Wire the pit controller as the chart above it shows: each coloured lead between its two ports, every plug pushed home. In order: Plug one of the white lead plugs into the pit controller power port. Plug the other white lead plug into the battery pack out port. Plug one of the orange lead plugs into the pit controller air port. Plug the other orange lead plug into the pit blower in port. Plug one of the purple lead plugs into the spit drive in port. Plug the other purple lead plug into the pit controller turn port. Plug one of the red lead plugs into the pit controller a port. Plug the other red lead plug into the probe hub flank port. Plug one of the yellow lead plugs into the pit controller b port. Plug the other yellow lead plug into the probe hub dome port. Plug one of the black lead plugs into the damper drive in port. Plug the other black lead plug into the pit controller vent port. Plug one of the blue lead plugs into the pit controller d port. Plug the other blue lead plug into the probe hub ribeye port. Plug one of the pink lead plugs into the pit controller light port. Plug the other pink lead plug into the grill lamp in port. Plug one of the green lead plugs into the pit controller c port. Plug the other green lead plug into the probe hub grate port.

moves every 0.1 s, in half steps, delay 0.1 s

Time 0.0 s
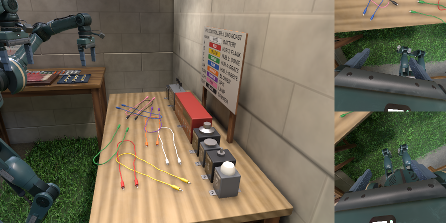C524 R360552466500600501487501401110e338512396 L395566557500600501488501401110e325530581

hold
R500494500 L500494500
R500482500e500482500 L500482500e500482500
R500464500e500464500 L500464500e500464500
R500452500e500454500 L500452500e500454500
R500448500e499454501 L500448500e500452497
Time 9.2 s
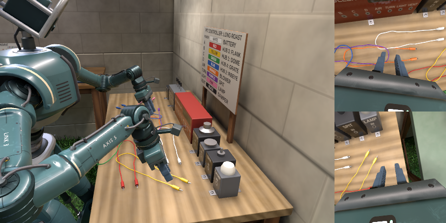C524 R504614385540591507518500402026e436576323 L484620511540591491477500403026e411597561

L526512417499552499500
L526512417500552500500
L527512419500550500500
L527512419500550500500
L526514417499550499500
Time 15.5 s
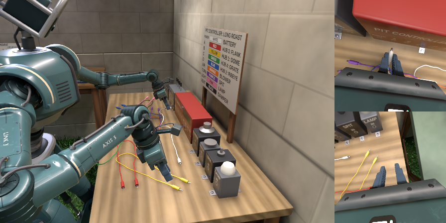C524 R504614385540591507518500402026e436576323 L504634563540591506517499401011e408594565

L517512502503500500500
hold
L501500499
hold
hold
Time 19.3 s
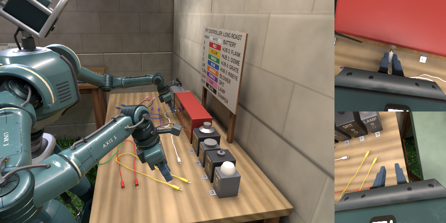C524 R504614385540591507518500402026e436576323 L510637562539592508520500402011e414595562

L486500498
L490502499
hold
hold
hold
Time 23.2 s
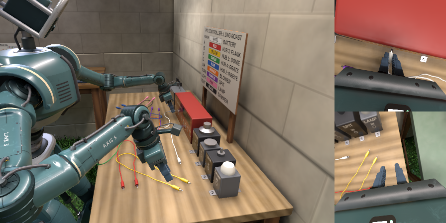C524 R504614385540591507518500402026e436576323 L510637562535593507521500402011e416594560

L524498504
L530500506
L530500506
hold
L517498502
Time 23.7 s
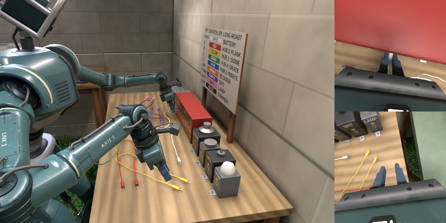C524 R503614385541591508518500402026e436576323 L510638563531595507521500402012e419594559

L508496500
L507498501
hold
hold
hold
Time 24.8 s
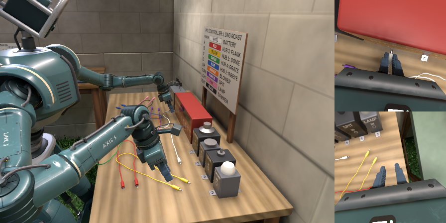C524 R504614385540591507518500402026e436576323 L508637563535593508521500402011e414595561

L491502541
L494502541
L497500527
hold
hold
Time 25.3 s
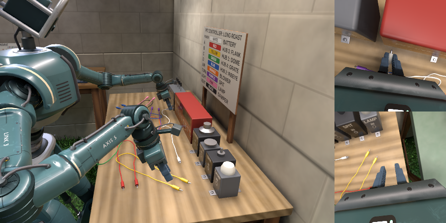C524 R504614386540591507518500402026e436576323 L506637572535593507521500402011e412593563

hold
hold
L506500500499498501500
L513500498
L517500500
L516500504
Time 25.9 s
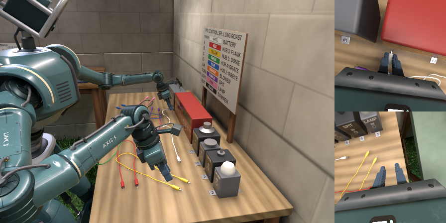C524 R504614385540591507518500402026e436576323 L507638572535594507522499402011e414593563

L509500503
L504500501
L504498501
L504496501
L507496501
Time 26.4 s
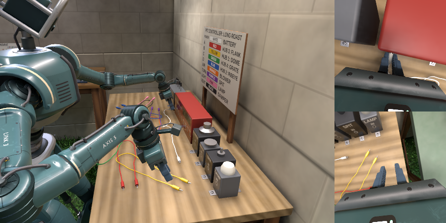C524 R504614385540591507518500402026e436576323 L509637572534594507522500402011e416593562

L511496502501500499500
L516496504
L521496504
hold
hold
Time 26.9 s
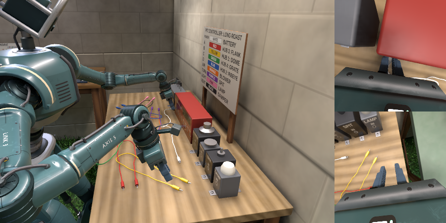C524 R504614385540591507518500402026e436576323 L510637573532594507522500402011e418592560

L507496501
L497496500
hold
hold
L499496499
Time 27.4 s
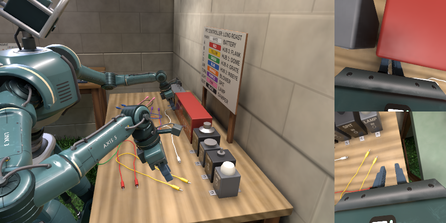C524 R504614386540591507518500402026e436576323 L510637573534594508522500402011e418592561

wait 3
L499496499500500500510
L499496499500500500507
hold
hold
L499502501
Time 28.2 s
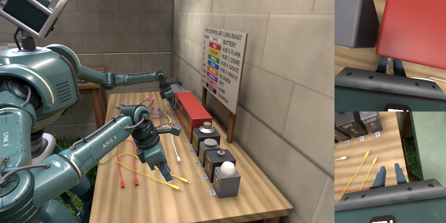C524 R504614385540591507518500402026e436576323 L510637572534594508522500402018e418592561

L496502502501502493500
L492500500502504489500
hold
hold
L501500499
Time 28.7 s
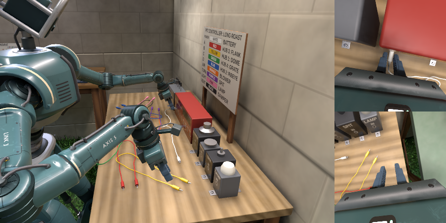C524 R504614386540591507518500402026e436576323 L509637573539592508520500402018e414593563

L500500500499500499482
hold
L500500500
hold
hold
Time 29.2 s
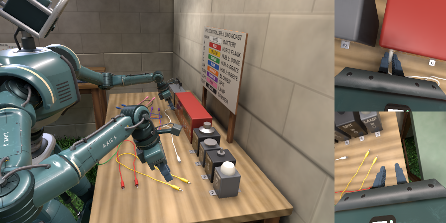C524 R504614385540591507518500402026e436576323 L509637572540592507520499402011e413594563

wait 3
L500498500
hold
hold
L504498501
L511496502
L519496504501500499500
L520498505
L517498505
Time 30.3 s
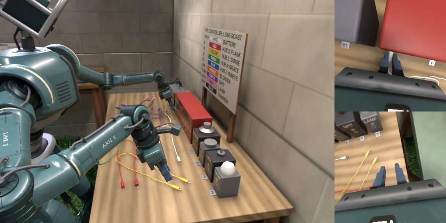C524 R504614385540591507518500402026e436576323 L509637573537593507520500402011e415593562

L509498503
L499498501
L497498500
L497498500
hold
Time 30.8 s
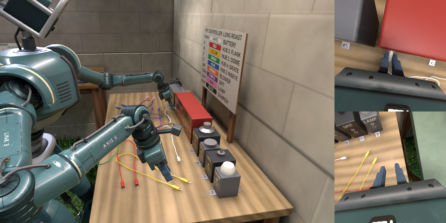C524 R504614385540591507518500402026e436576323 L509637572539592508520500402011e414593563

hold
L500498500
L501498501500500500515
hold
hold
hold
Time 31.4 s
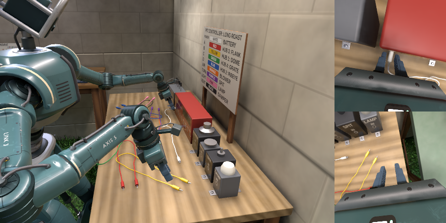C524 R504614385540591507518500402026e436576323 L509636573540591508520500402026e414593563

L499498499
L491486497
L484470491500502500500
L481462465500512500500
L484462433500522500500e486490512
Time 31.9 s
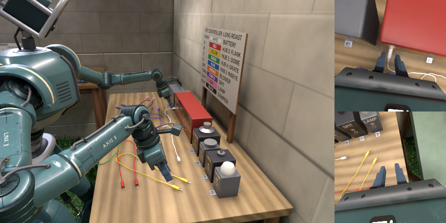C524 R504614386540591507518500402026e436576323 L507631569540591506516500401026e411592565

L493476411500530500500
L503492398500536500500
L505502392499540501500
L507502394500542500500
L508500398500542500500
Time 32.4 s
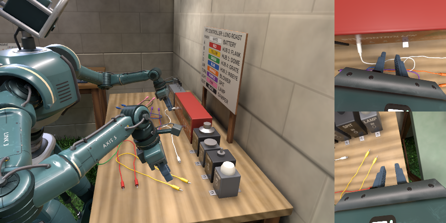C524 R504614385540591507518500402026e436576323 L506628546540592495487500401026e412593563

L508500398500544500500
L508500398500546500500
L507500402500546500500
L509500404499546499500
L510500402499546499500
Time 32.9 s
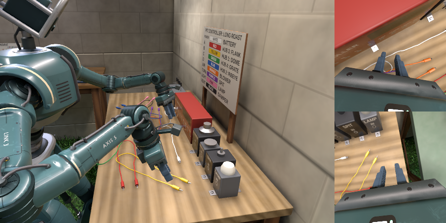C524 R504614385540591507518500402026e436576323 L509629519535591479448500415026e421596556

L510500402500546500500
L510500402500546500500
L510500402500544500500
L508500401500542500500
L510500399500540500500
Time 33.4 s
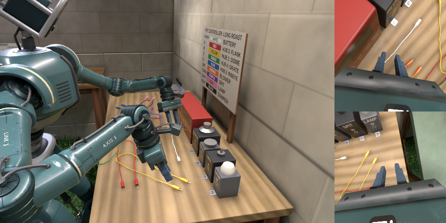C524 R504614385540591507518500402026e436576323 L511629492523591467417500443026e433596544

L510500396500538500500
L510500394500536497500
L508502395500534497500
L507514402500526500500
L507526413500520500500
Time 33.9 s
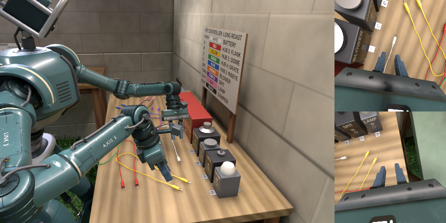C524 R504614385540591507518500402026e436576323 L514630464511591461403500474026e445594526

L504530438500512500500
L502522463
L501512484
hold
hold
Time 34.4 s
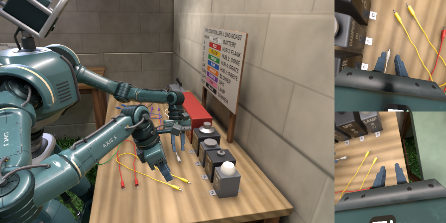C524 R504614386540591507518500402026e436576323 L514635452508591460402500481026e448594514

hold
hold
L501512501500498500500
L501522501
L503532503500498500500
L504536501500498500500
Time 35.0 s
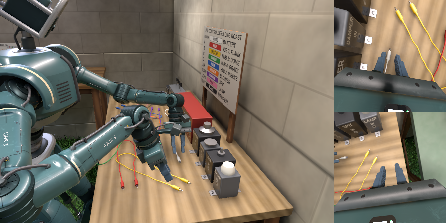C524 R504614385540591507518500402026e436576323 L515639453508591460402500480026e447595514

L503536500
L500530500
L500520500
L500512500
hold
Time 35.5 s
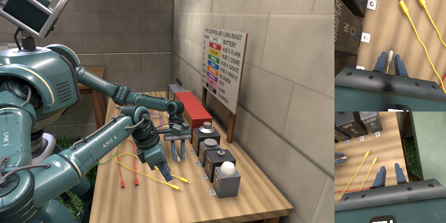C524 R504614385540591507518500402026e436576323 L515646453508591460402500480026e446597512

hold
L501500501500500500474
hold
hold
hold
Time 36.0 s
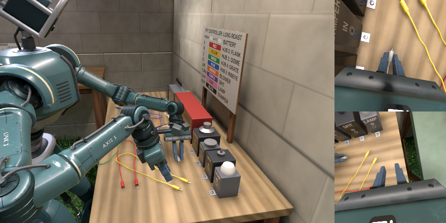C524 R504614385540591507518500402026e436576323 L515647453508591460402500480012e446597512

hold
hold
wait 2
L500486500
L500470500
L493444504e506482522
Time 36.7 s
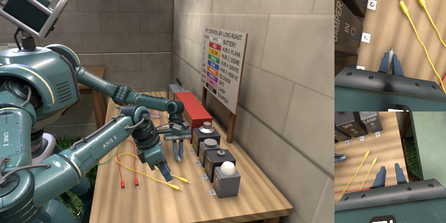C524 R504614385540591507518500402026e436576323 L515645453508591460402500480010e446597512

L486428509e507478534
L472428521
L463440528
L465460525
L476478516
